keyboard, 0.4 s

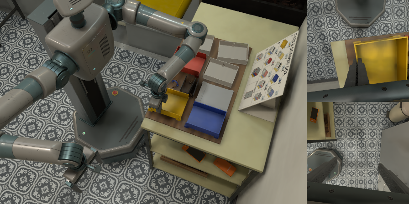R -314 1179 328, 0 100 0, -52 0 -85, 128. L -30 1372 729, 0 100 0, 37 0 93, 2. Base. Camera 1439, -4 87 49, 100 4 0

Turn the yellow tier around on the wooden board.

L> d8 r57 s8 q8 x2
